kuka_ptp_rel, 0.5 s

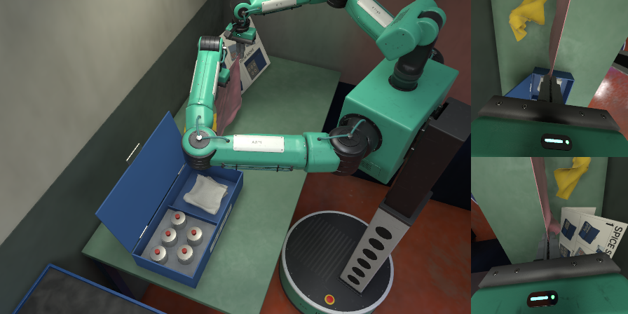R joints 108 11 -108 67 -68 84 -57, 693 -21 1198, 0 0 -100, 94 34 0, 2. L joints 92 44 -80 98 -87 101 -15, 605 228 1197, 0 0 -100, -94 -34 0, 2. Torso joints 762. Base. Camera -140 946 2135, 42 -46 -78, -75 -66 -1

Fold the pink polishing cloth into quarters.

R: PTP_REL {A1 -0.54, A2 -0.13, A3 -0.14, A4 -0.21, A5 -0.32, A6 -0.40, A7 -0.07}
R: GRIP(0.0)
L: PTP_REL {A1 -0.48, A2 0.06, A3 -0.19, A4 -0.13, A5 -0.44, A6 -0.46, A7 -0.28}
L: GRIP(0.0)
